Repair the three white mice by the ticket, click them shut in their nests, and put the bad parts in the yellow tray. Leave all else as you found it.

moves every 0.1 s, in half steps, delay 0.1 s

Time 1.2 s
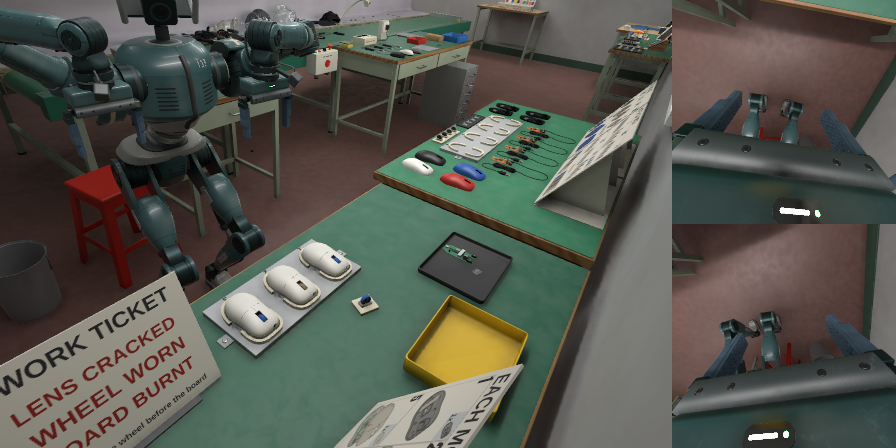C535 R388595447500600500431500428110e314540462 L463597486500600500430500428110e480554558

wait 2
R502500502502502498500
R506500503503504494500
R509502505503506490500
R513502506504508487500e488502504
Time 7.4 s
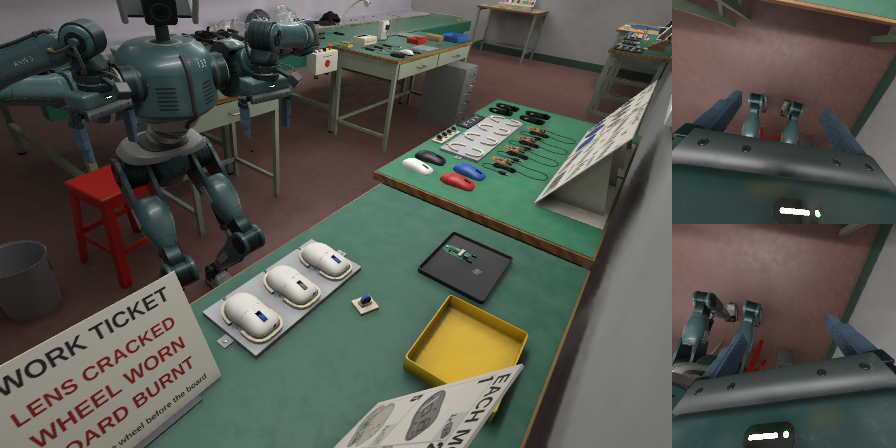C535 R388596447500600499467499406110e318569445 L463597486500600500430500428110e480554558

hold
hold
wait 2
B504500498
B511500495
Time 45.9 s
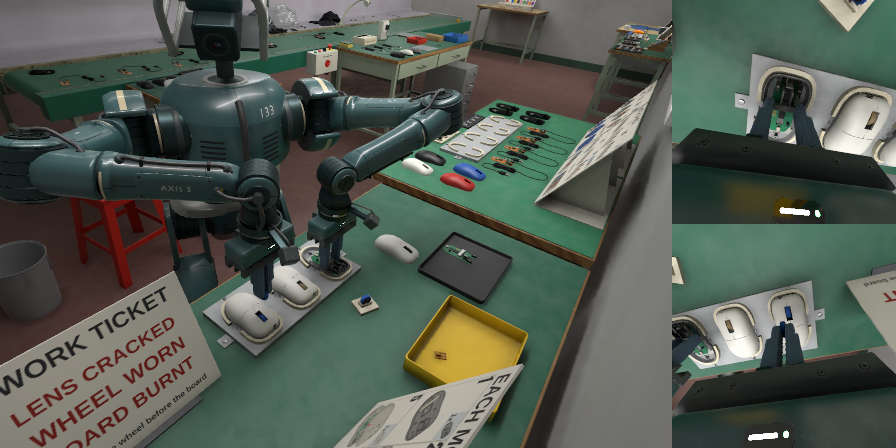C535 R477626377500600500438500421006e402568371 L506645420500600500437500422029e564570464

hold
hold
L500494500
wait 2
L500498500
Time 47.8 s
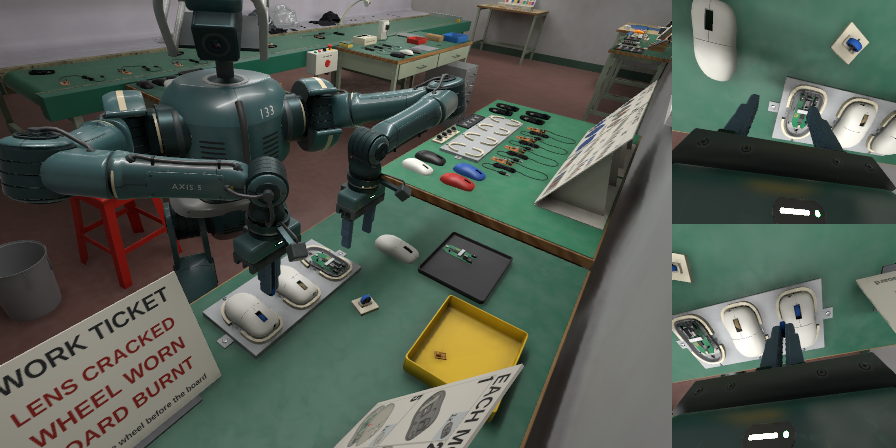C535 R483627384500600500438500422006e410567372 L526630427500600500437499422070e572569490

R572506585 L602490537e510528589
R572506585 L597490536
R572506587500500498500 L585492531
R570508586 L566494524
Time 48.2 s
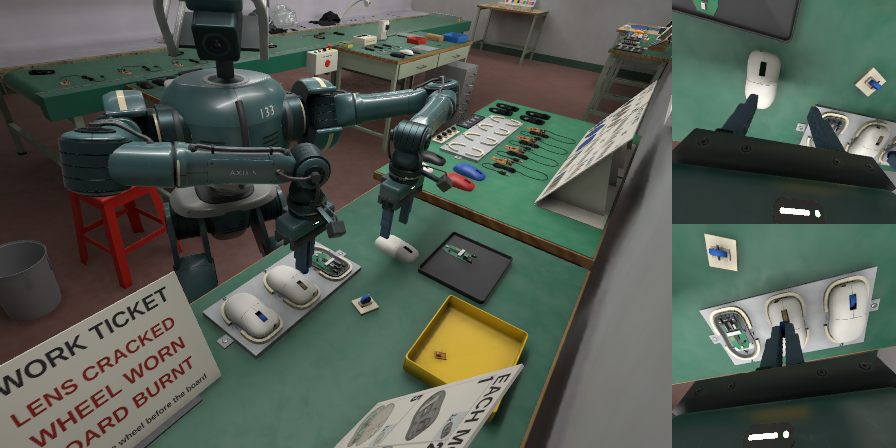C535 R499628404500600500438500422006e429567379 L548628435500600500437499422070e573575507

R565514578e574504545 L538496511
R555522565e562504542
R531528538 L502500500
R510532515
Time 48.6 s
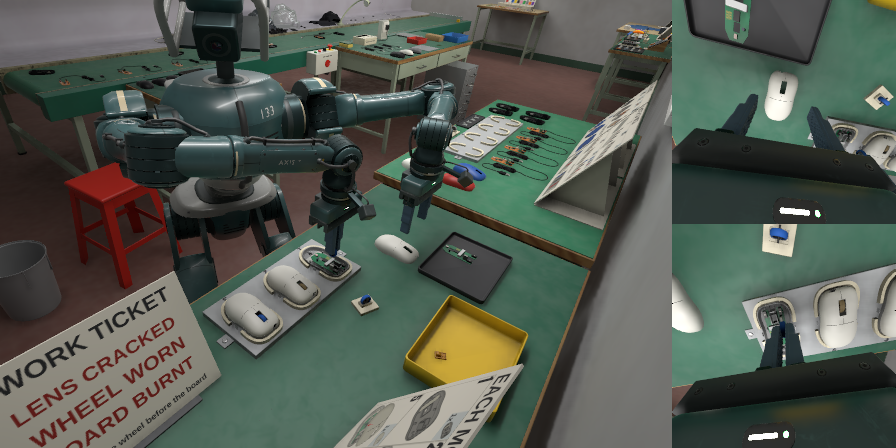C535 R510632417500600500438500421006e442568387 L553627437500600500437500422070e573576509

R500528500
R500518498
R500508498
hold
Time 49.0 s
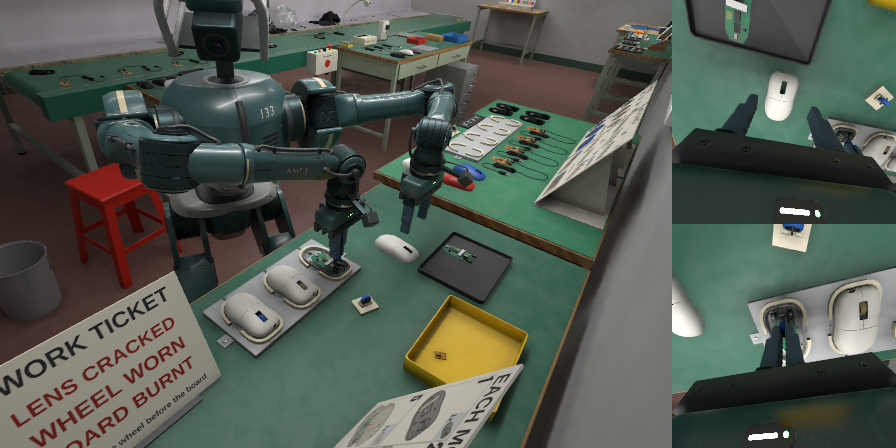C535 R510637418501600500438500422006e443570387 L553627437500600500437500422070e573577510

R500500500
hold
R500502500
R500510500
R498518502
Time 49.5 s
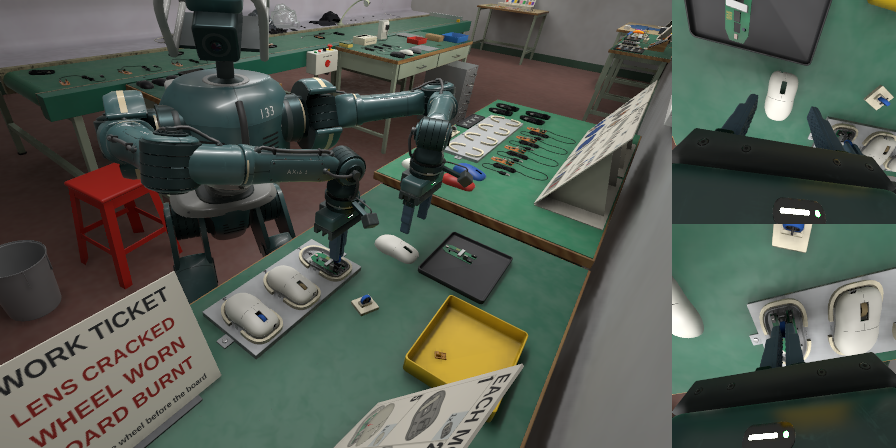C535 R510638418501600500438500422006e443571387 L553627437500600500437500422070e573576509

R498520502
R500518500
hold
R500504500
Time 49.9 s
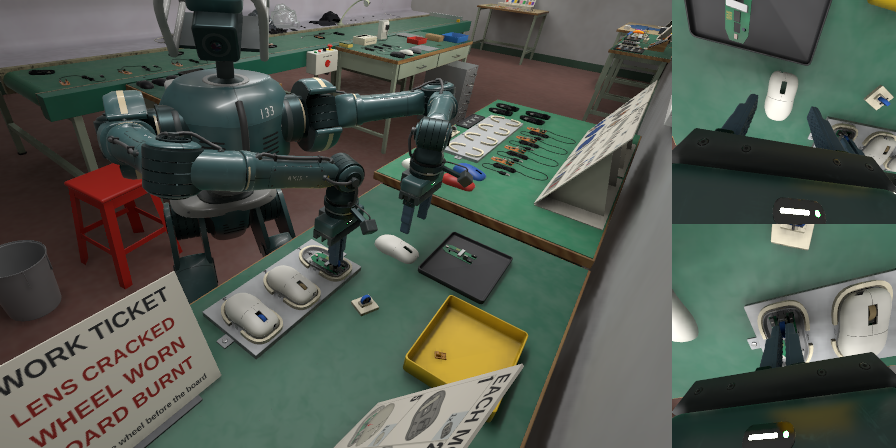C535 R510641418501600500438500422006e443573386 L553627437500600500437500422070e573576509

hold
hold
R500502500500500500510 L491518507
L482538514
L484552516
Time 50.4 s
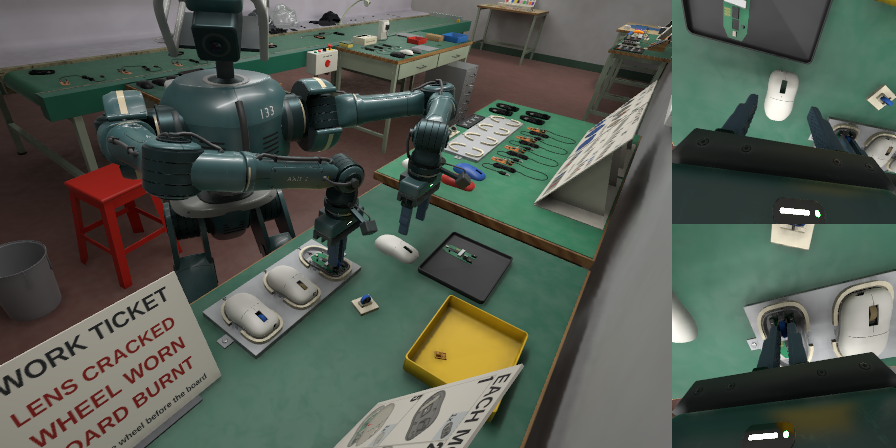C535 R510641418501600500438500422016e443573386 L551632439500600500437500422070e573578511

R500496498 L491554509
R497474494 L497544504
R494452485500502500540 L498528500
R485450460500500500540 L500516500
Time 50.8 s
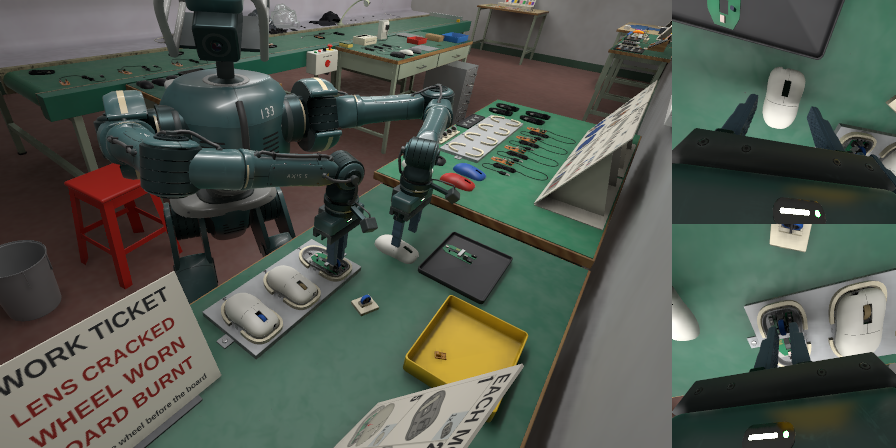C535 R509635416501600500438500422029e441570386 L550641439500600500437500422070e573580511

R473462431500500500540 L500512500
R464476412502500500536e445488467
R462484406 L500502500
R461488404500500502500
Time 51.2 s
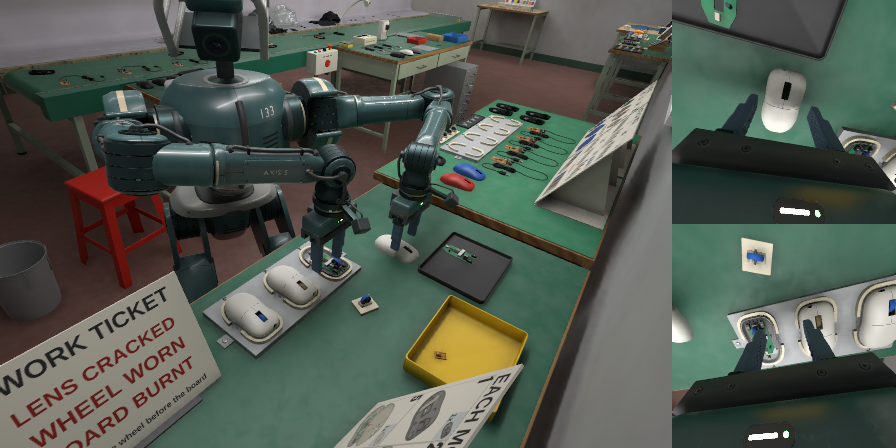C535 R503630399501600500438501422061e430568379 L550642439500600500437500422070e573581511

R462490406
R462488406
R464488408
R470492423
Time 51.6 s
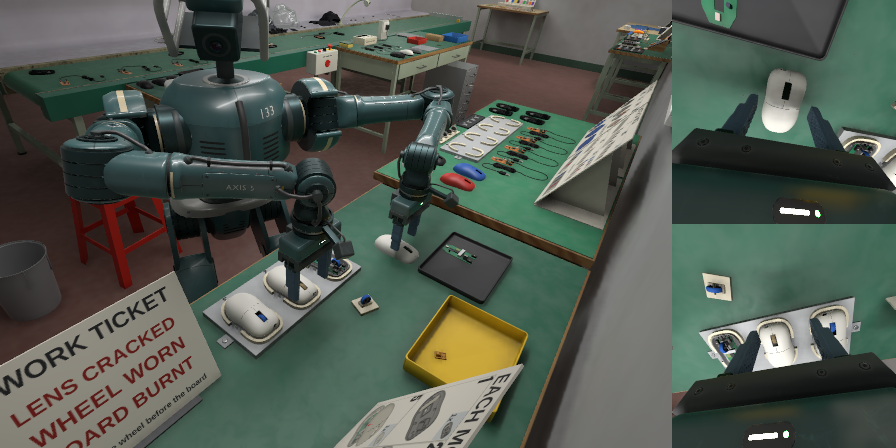C535 R494627377501600500438500422070e420569374 L550642440500600500437500422070e573581511

R476494441e477496493
R486496468
hold
hold
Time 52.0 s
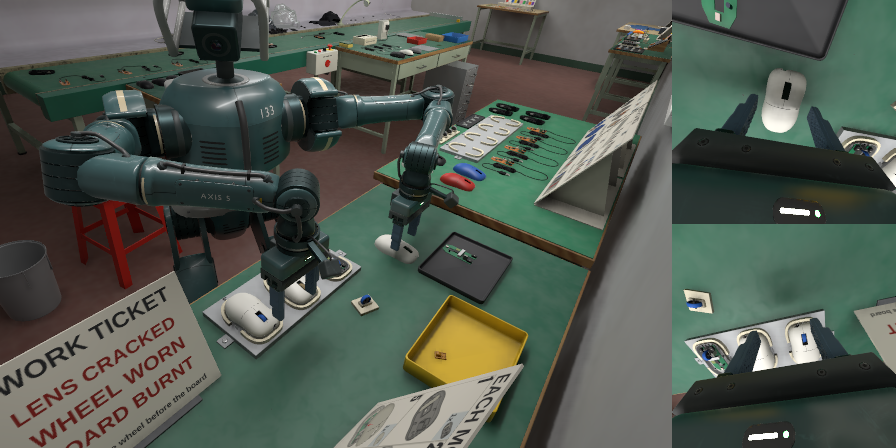C535 R492626371500600500438500422070e416569373 L550642440500600500437500422070e573581511

hold
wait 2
R502500502
hold
hold
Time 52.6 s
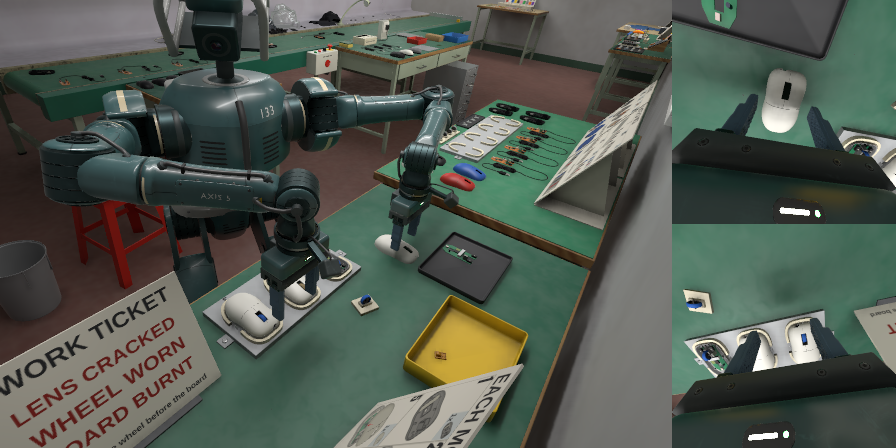C535 R492626372500600500438500422070e417569373 L550642439500600500437500422070e573581511

hold
L500514500
L500530500
L500534500
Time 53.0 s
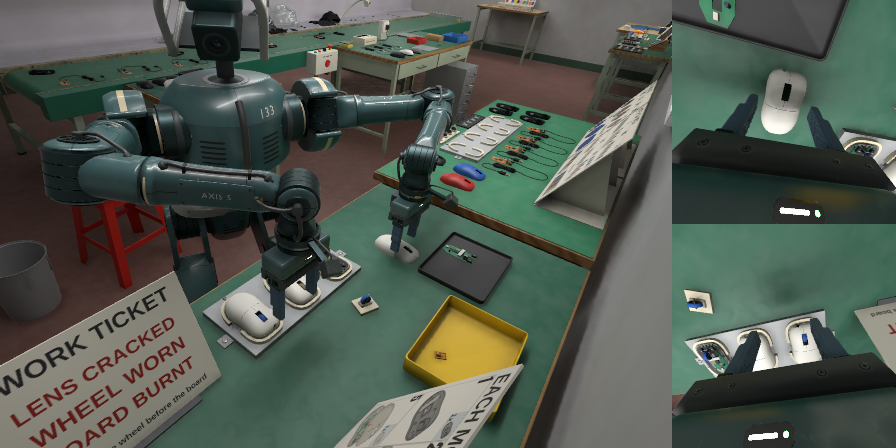C535 R492626372500600500438500422070e417569373 L550645439500600500437500422070e573581511

L500526500e499496494
L500520500e499494496
L500514500e500500498
R500498500
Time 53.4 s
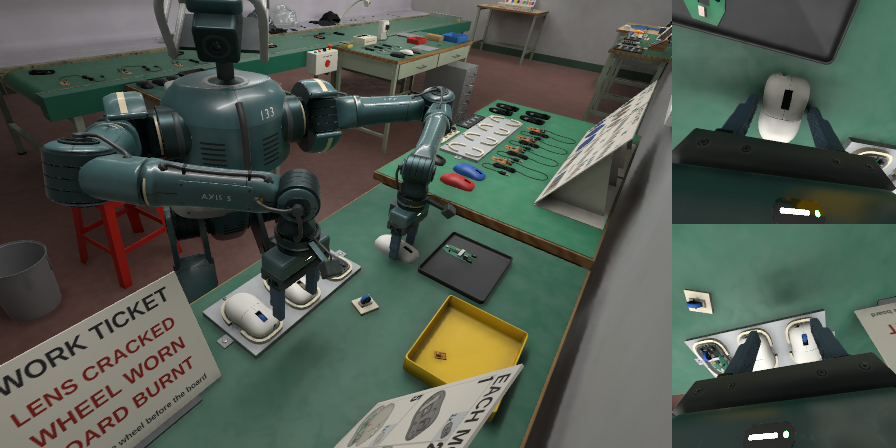C535 R492626372500600500438500422070e417569373 L550649439500600500437500422070e573581510

hold
hold
L500500500500500500472
hold
hold
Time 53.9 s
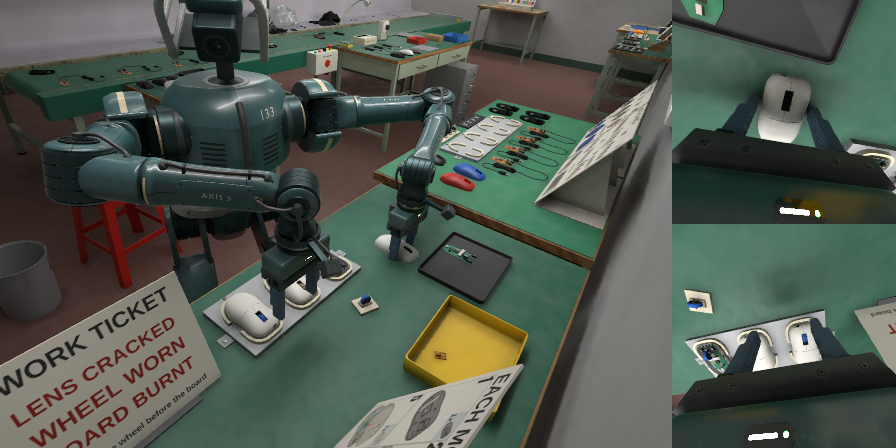C535 R492626372500600500438500422070e417569373 L550650440500600500437500422059e573581510

hold
hold
hold
hold
hold
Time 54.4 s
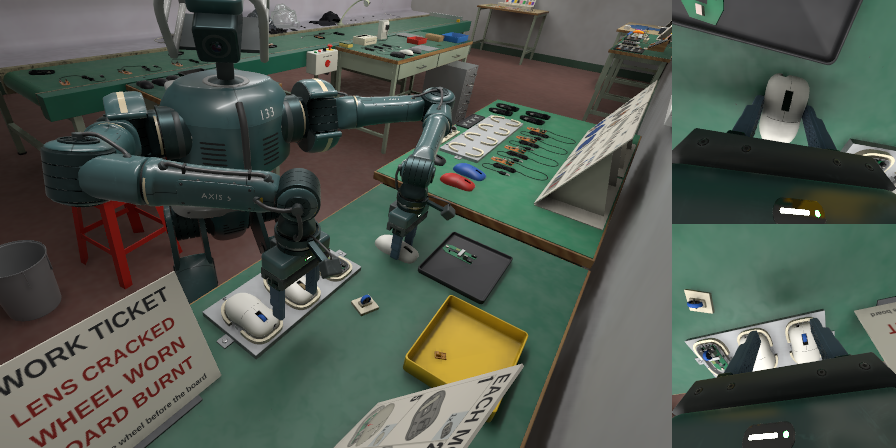C535 R492626372500600500438500422070e417569373 L550650440500600500437500422054e573581510

L500474500
L498444498
L485420494
L470418488
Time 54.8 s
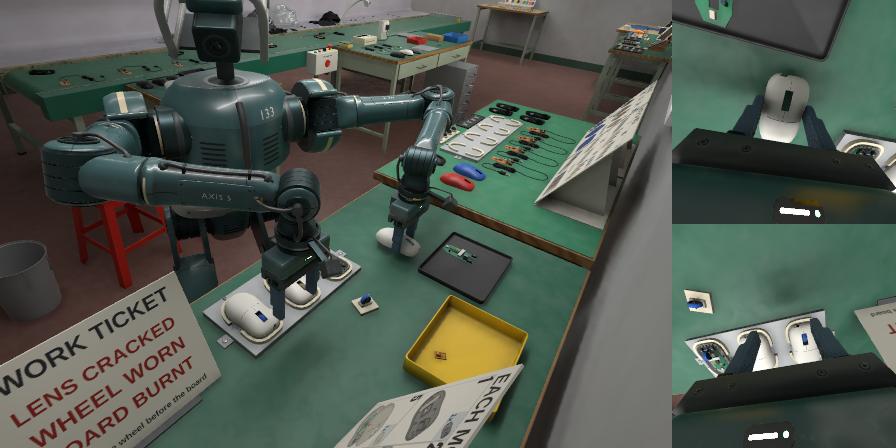C535 R492626372500600500438500422070e417569373 L549640439500600500437500422054e573579511

L440444474
L414476461
L402496456
L402500456e489462401
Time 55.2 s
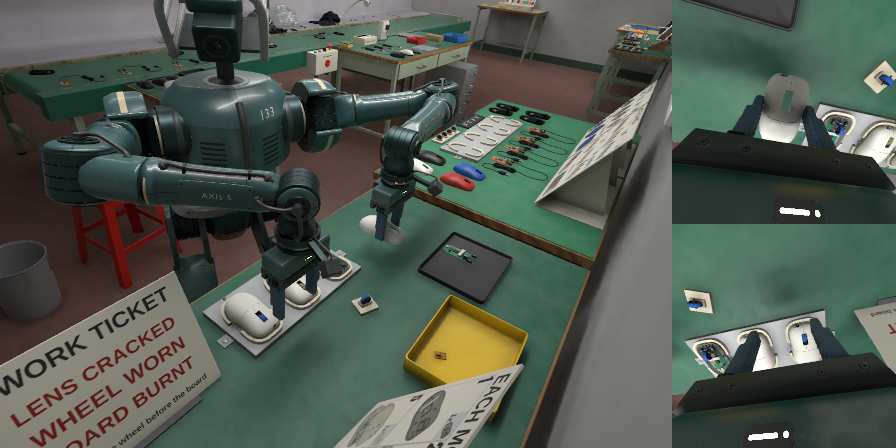C535 R492626372500600500438500422070e417569373 L530632431501600500437501422054e573572496

L400500457e480462396
L402502456e472468397
L408506458e467478401
L418510462e464484412
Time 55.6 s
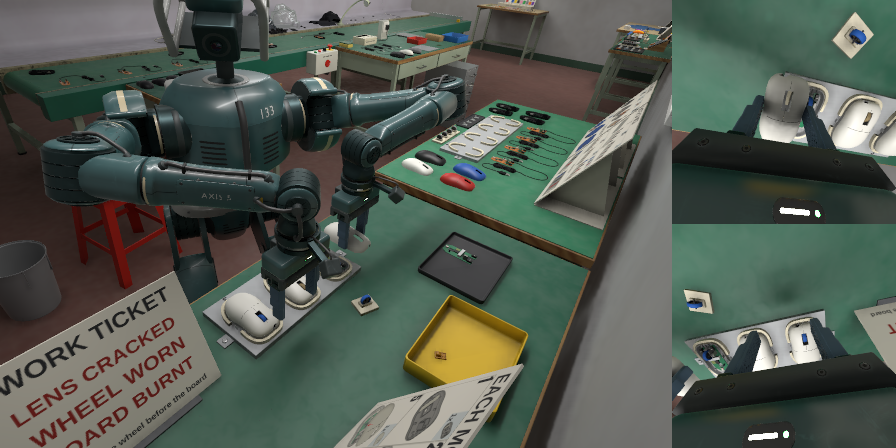C535 R492626372500600500438500422070e417569373 L513633423501600500437501422054e567565474

L449520476
L481528492
L498526498
L502518500
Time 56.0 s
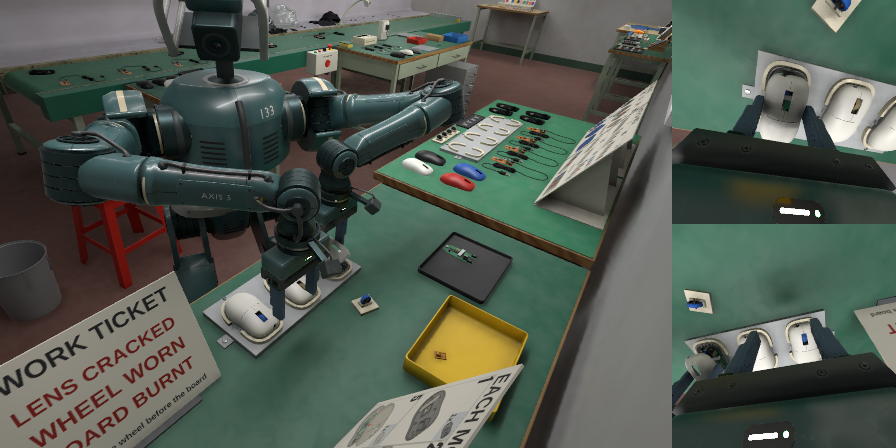C535 R492626372500600500438500422070e417569373 L506637420500600500437500422054e564566466

hold
hold
L500500500
hold
L500502500
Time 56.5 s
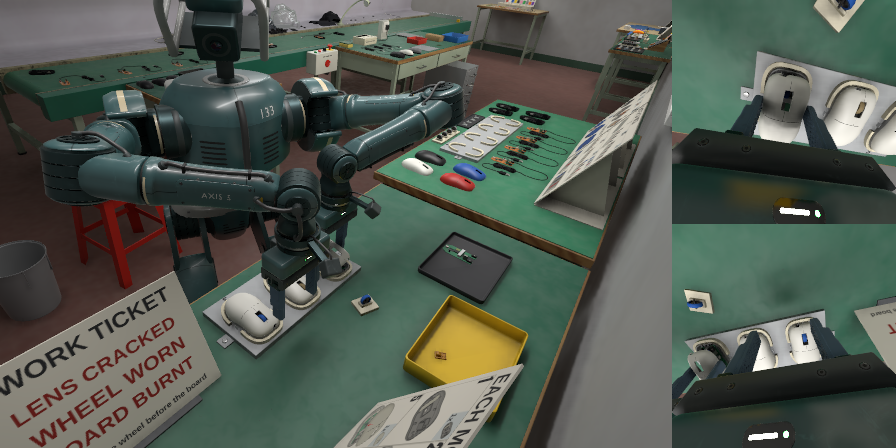C535 R492626372500600500438500422070e417569373 L506638420500600500437500422057e564567465

L500514500
L500526500
L500528500
L500524500
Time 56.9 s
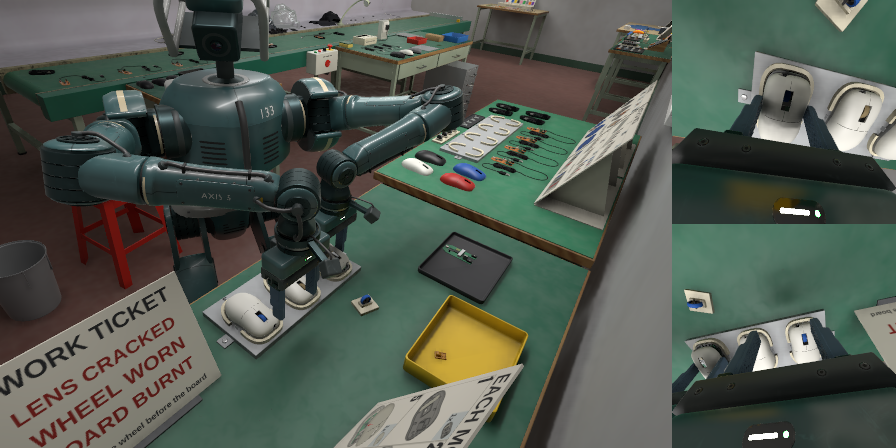C535 R492626372500600500438500422070e417569373 L506643420500600500437500422058e564569464

L500522500
L500520500
L500522500
hold
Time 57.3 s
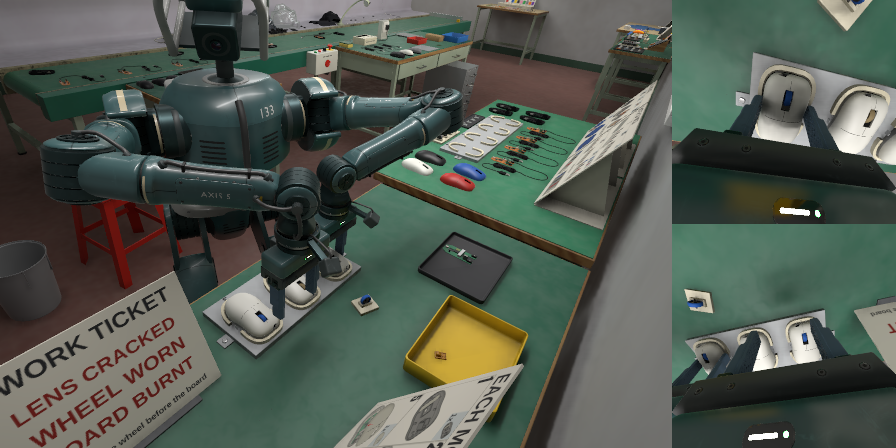C535 R492626372500600500438500422070e417569373 L506644420500600500437500422058e564570464

L500514500
L500508500
L500500500
L500494500
hold
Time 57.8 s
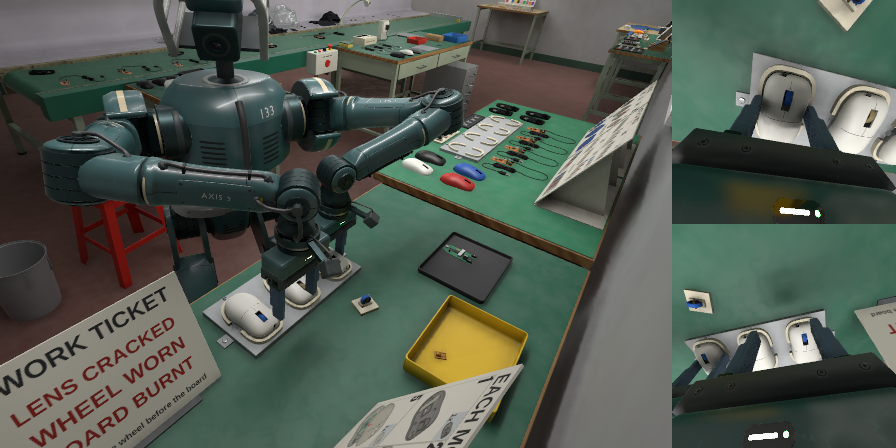C535 R492626372500600500438500422070e417569373 L506644420500600500437500422058e564570464

hold
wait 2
L500496500
L500500500500500502510
hold
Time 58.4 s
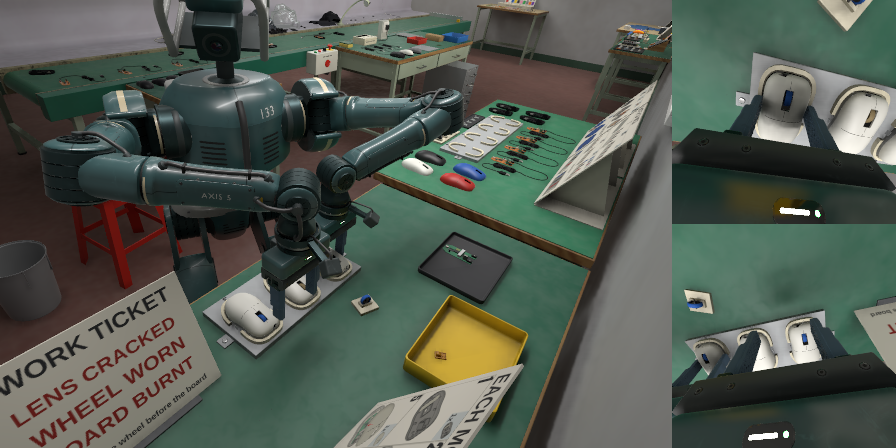C535 R492626372500600500438500422070e417569373 L506644420499600500437499422065e564570464

hold
hold
L500498500
L500480500
L504458501500500500460e498474512
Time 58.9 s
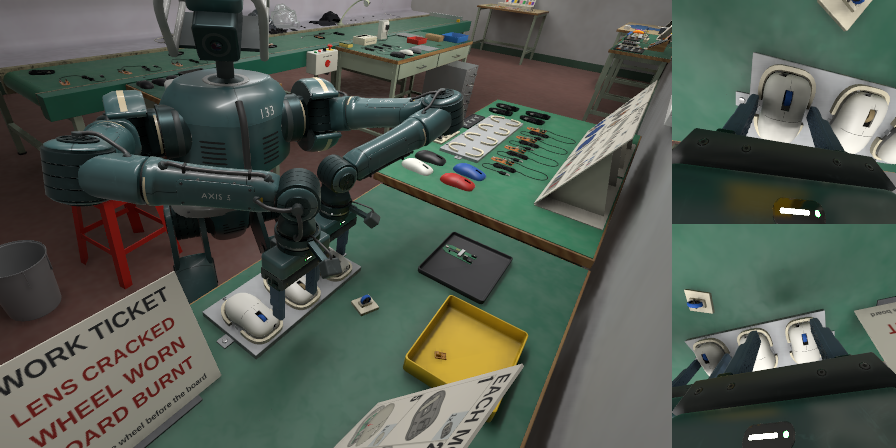C535 R492626372500600500438500422070e417569373 L506643420499600500437500422068e564569465

L521442505500500500460
R501500504 L543440508500500500460
R499504522 L566454514500500500464
R496510547 L581474516
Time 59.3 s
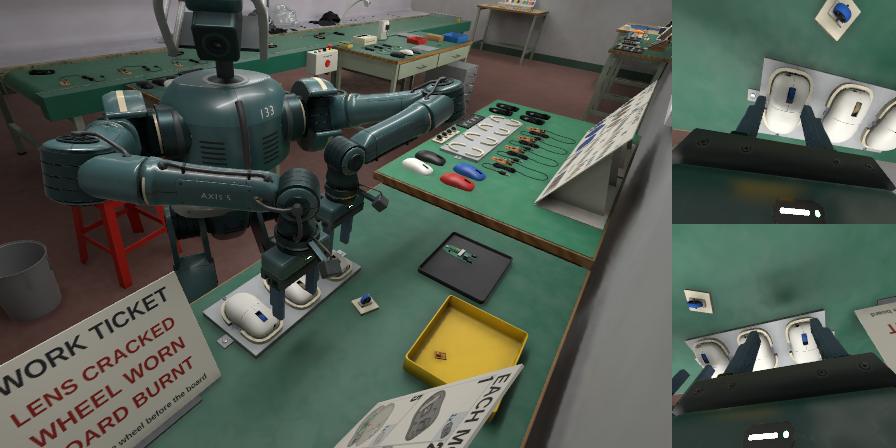C535 R492626372500600500438500422070e417569373 L512632421499600500437499422041e567565475

R495514569 L587484517
R495518583 L583486517
R493518588e509492505 L568488513
R493520584500500498500 L552492509
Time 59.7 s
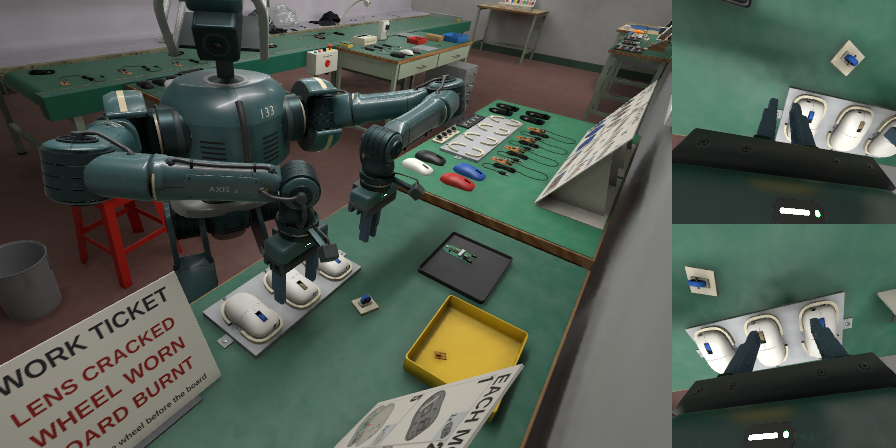C535 R491630390500600500438500422070e417568374 L531628425499600500437499422018e572569489

R494524563 L529496506
R497528539
R498520516
hold
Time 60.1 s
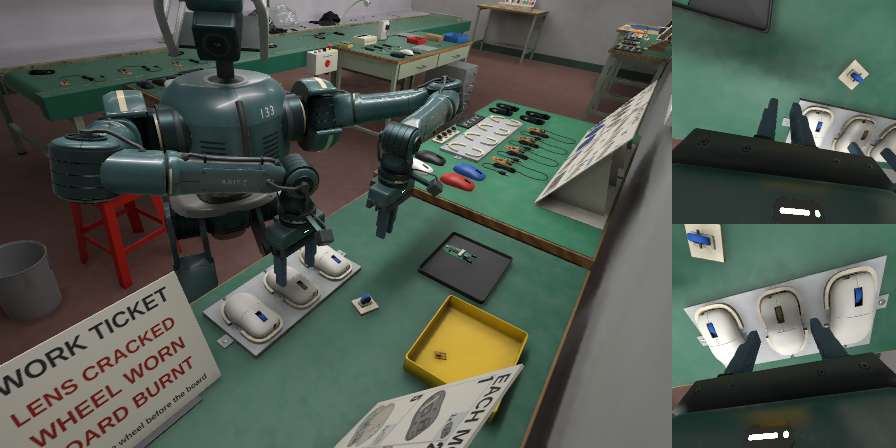C535 R490635399501600499438500422070e419569374 L535627426499600500437499422018e572570492

hold
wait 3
R500500498
hold
hold
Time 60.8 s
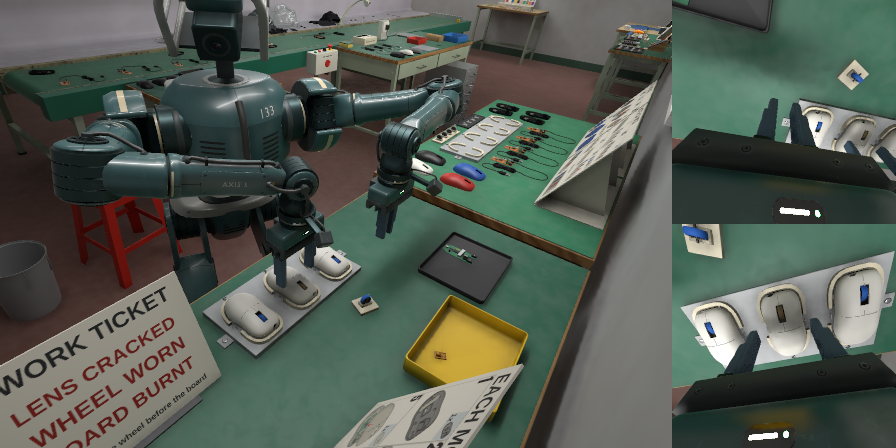C535 R490635399501600500438501422070e419569374 L535627426500600500437500422018e572570492

hold
R500516500
R500530500
R502534500
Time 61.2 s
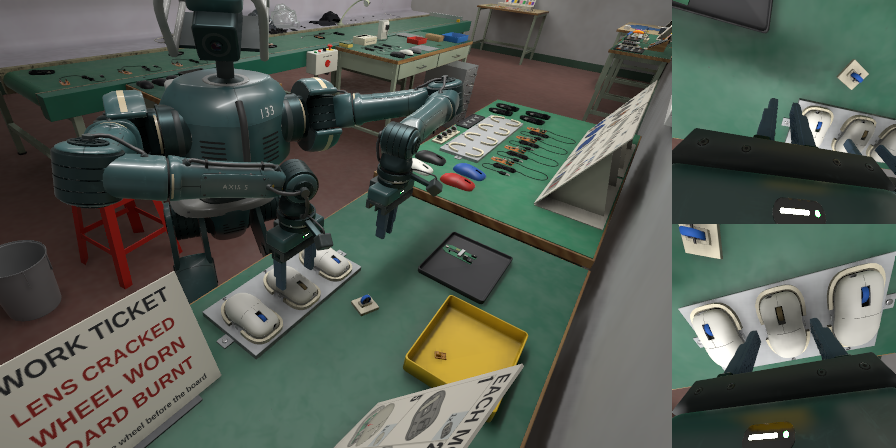C535 R490638399501600500438500422070e419571374 L535627426500600500437500422018e572570492

R502526498
R500520500
R500514500
hold
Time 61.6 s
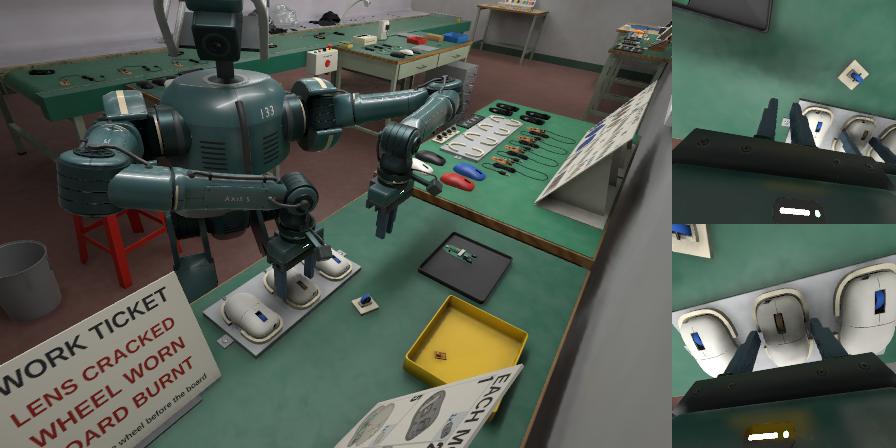C535 R490643399501600500438501422070e420573373 L535627426500600500437500422018e572570492

hold
R500500500500500500472
hold
hold
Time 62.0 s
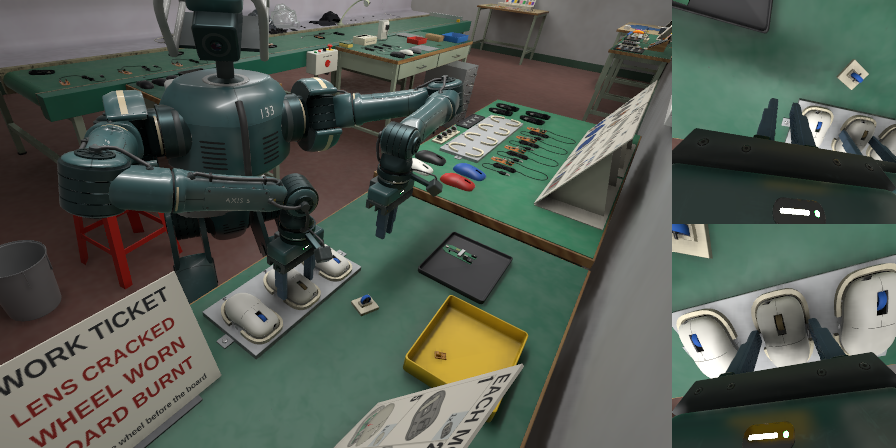C535 R490643399501600500438501422059e420573373 L535627426500600500437500422018e572570492

hold
hold
hold
R500476498
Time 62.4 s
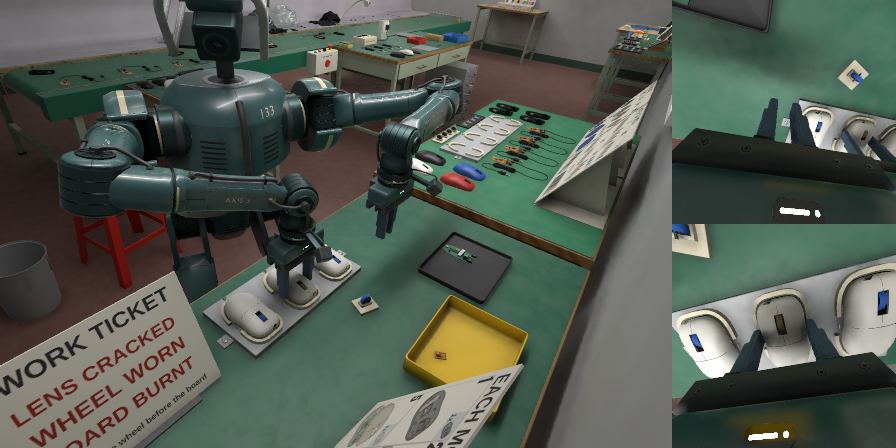C535 R490643399501600500438501422058e420573373 L535627426499600500437500422018e572570492

R499452490e490472503
R494440467e478468499 Le496490499
R488448439e467480494 L496500497
R483466417502500502500e462494491 L478502483
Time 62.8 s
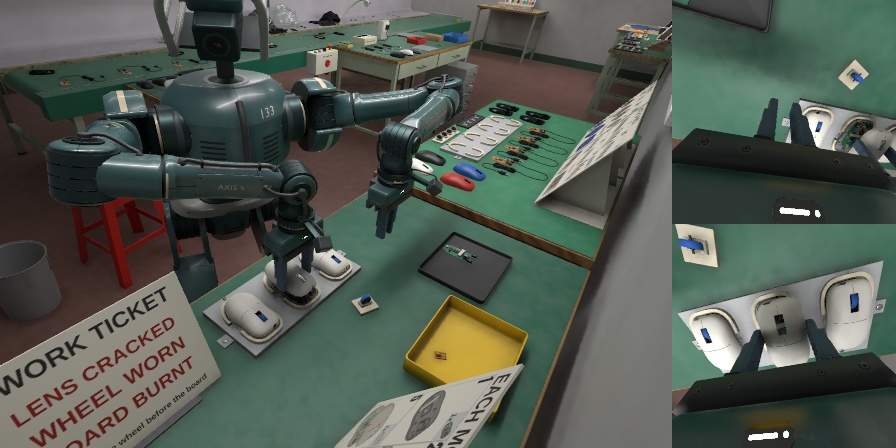C535 R488632390501600500438501422058e416568373 L534627425500600500437500422018e572569491

R482482406e464502491 L458506469
R479490402e469504492 L435508454
R479492402 L424508445
R479492402 L418510442
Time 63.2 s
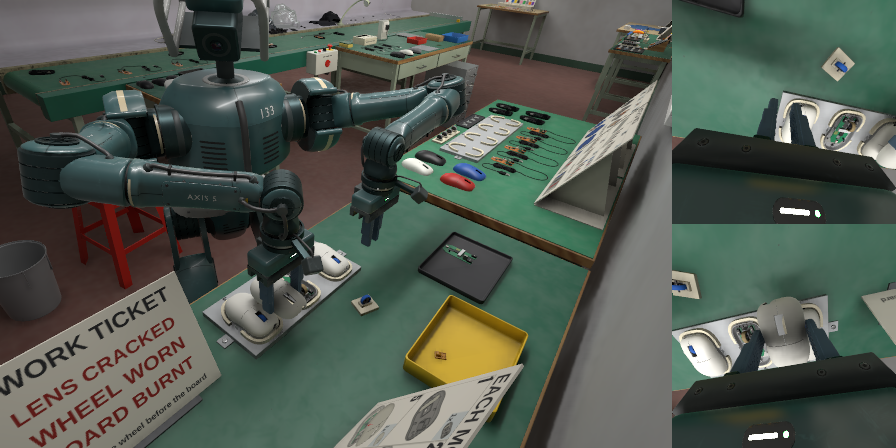C535 R485629372501600500438501422058e409569371 L522629417500600500437500422018e568565477

R481490402 L418510442
R481490404 L416510440
R482490408 L418508442
R484492421500500502500 L418510442e441494417
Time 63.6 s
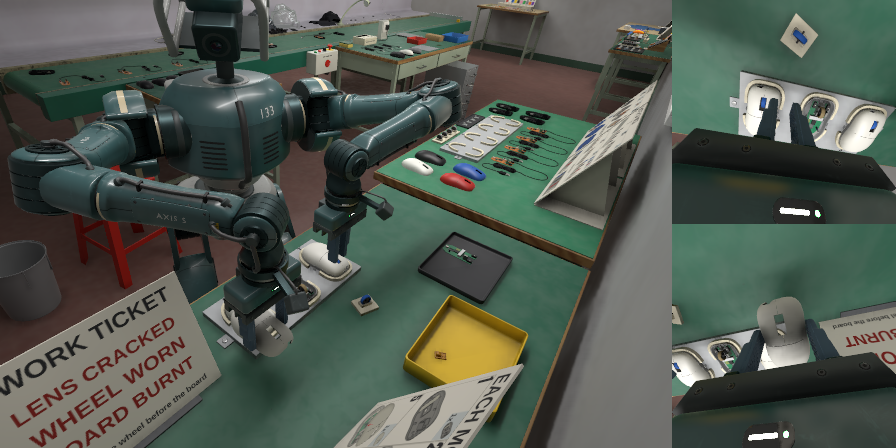C535 R480627349501600500438501422058e407572370 L502631403500600500437500422018e558564456

R488494441 L424512445e440496427
R494496469 L447526463
R499500490 L471534480
L491524491
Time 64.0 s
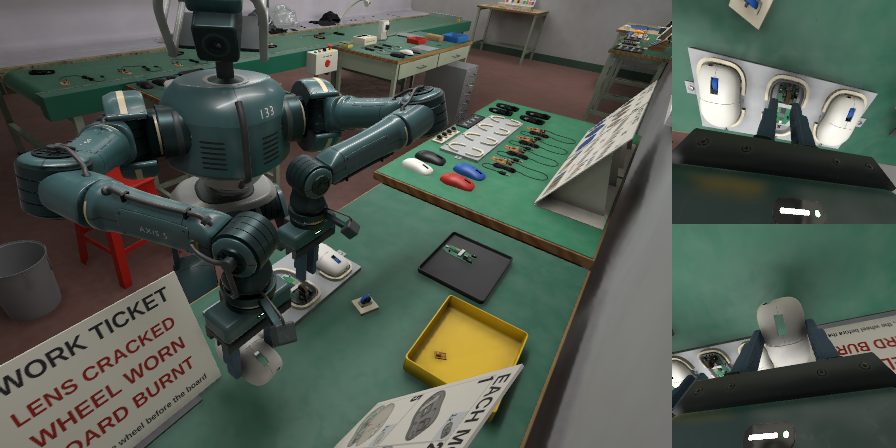C535 R479626343500600501438500422058e409573371 L493636396500600500437500422018e549565445

hold
R500500500
L500500502
L500502502
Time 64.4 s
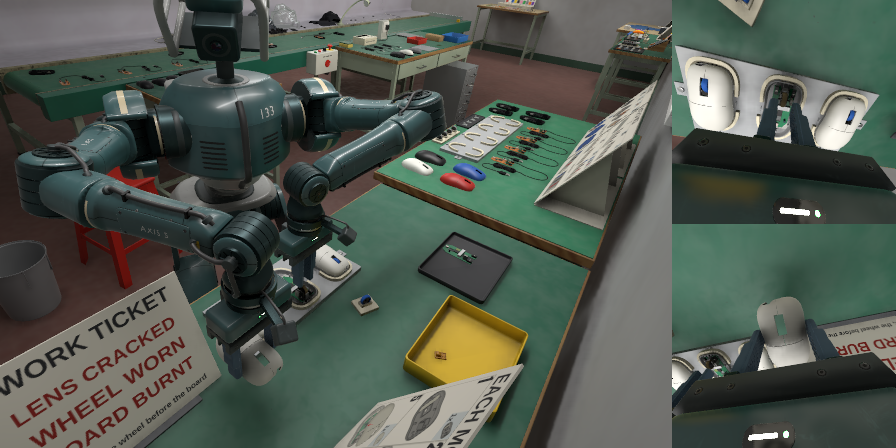C535 R479626343500600500438500422058e409573371 L492637396499600500437500422018e548566444

L500514500
L500526500
L498526500
L498518502
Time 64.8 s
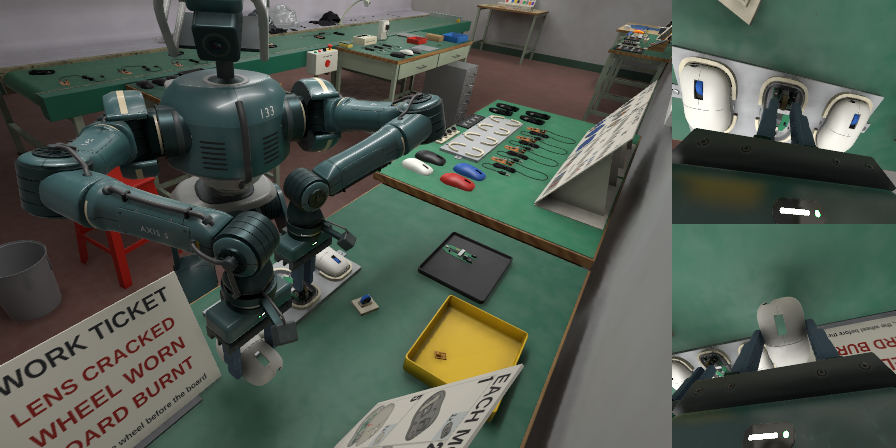C535 R479626343500600500438500422058e409573371 L492641396499600500437500422018e548568444

L500508502
hold
hold
L500500498500500500488
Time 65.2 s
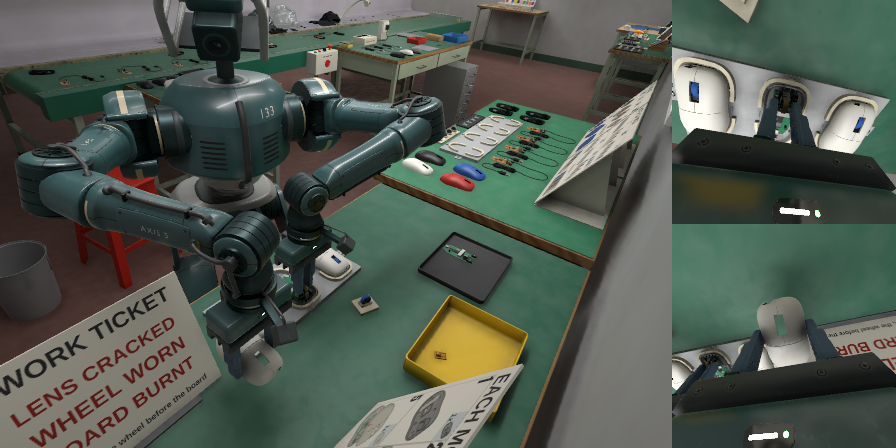C535 R479626343500600500438500422058e409573371 L492642396499600500437500422018e549569443

hold
L500500500
hold
hold
L500500500500500500497
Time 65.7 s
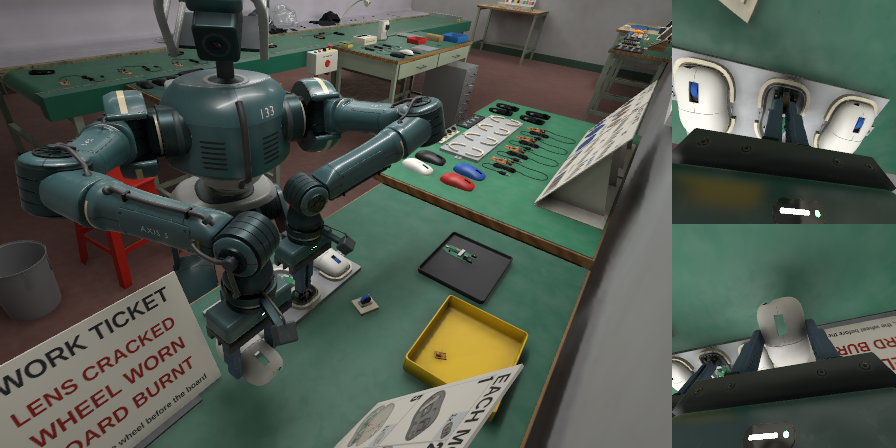C535 R479626343500600500438500422058e409573371 L492642396499600500437500422006e549569443

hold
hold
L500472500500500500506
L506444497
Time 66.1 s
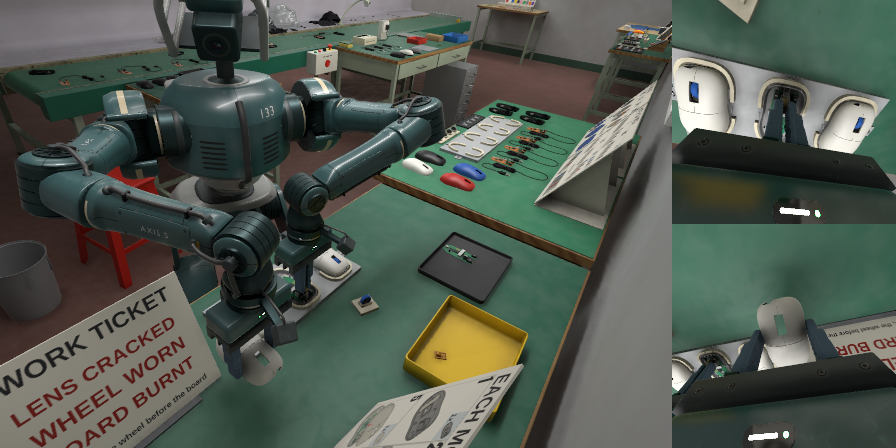C535 R479626343500600500438500422058e409573371 L492642396499600500437500422006e549568444

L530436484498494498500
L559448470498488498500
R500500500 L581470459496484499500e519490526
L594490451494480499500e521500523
